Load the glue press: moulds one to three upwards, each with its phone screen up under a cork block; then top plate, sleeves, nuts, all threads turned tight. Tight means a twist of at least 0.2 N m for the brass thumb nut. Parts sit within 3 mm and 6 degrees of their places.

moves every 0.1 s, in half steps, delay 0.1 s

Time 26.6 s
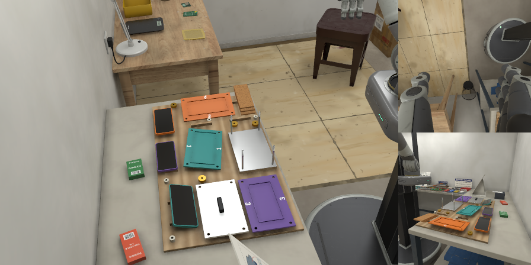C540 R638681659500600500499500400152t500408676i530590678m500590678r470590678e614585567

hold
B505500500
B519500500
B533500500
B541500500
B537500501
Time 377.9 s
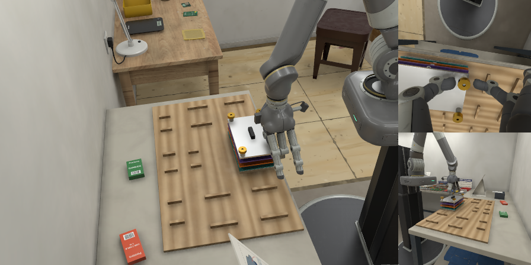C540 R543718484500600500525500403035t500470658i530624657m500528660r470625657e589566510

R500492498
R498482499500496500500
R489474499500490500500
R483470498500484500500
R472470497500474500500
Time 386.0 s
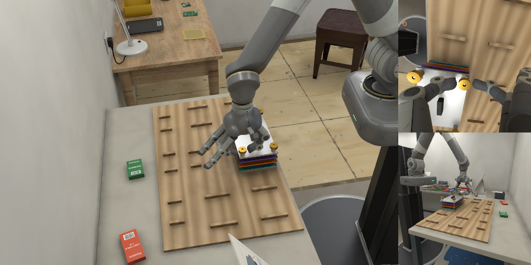C540 R518717481500600500406500466031t500472658i530620661m500526660r470624657e578572497

R500500500500404500500i500505496
R500500500500406500500
R502500500500404500500
R502500500500404500500
R502500500500406500500
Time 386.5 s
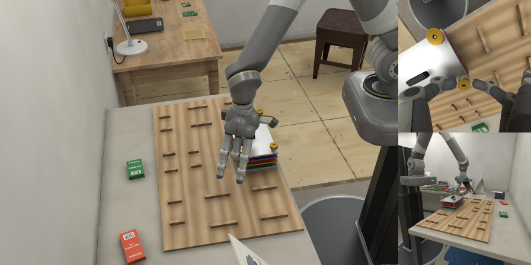C540 R518717480500600500472500404031t500472658i530625657m500526660r470624657e577572504

R502500500500404500500
R500500502500404500500
R500500502500404500500
R500500500500404500500
R500500500500408500500t500502500m500497500
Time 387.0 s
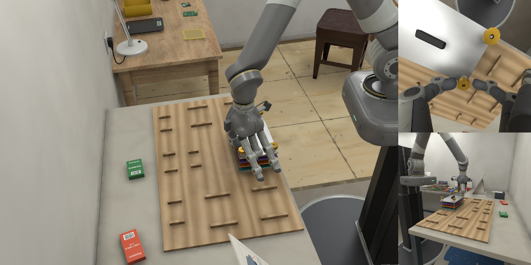C540 R518717481500600500561500421031t500472658i530625657m500526660r470624657e575573512

R500500500500440500500t500505500m500495500
R500500500500478500500m500495500
Rm500495500
Rt500498500m500495500
Rm500495500
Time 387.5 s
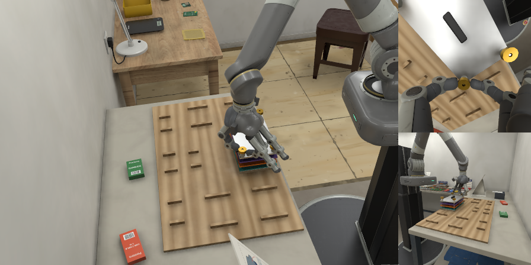C540 R518717481500600500585500448022t500475658i530625657m500520660r470624657e574574516

R502500500500504500500t500500499m500499499
R500500500500536500500t500505498i500497503m500494497r500497503
R498500500500574500500t500509497i500493506m500489494r500493506
R498500500500592500500t500510496i500493506m500487493r500493506
R500500500500596500500i500492506r500492506
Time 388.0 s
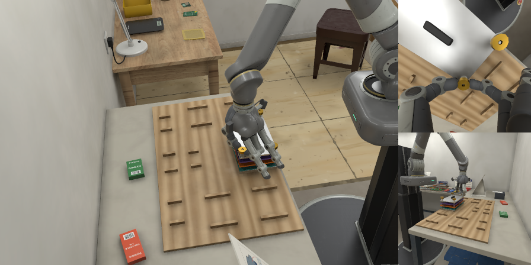C540 R518717480500600500560500420019t500476657i530621661m500518659r470620661e574574513

R500498500500596500500t500510496i500492506m500486493r500492506
R500498500500596500500i500492506r500492506
R500500500500596500500i500492505r500492505
R500500500500596500500i500492505m500485493r500493505
R500498502500596500500i500492505r500495503
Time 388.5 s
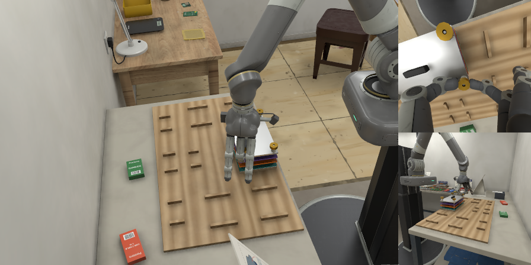C540 R518717480500600500471500404018t500477657i530608669m500518659r470608670e576572506

R500500502500594500500i500492504r500496503
R500500502500596500500i500494503r500499500
R500500502500596500500
R500500502500596500500i500495502r500502498
R500500502500594500500
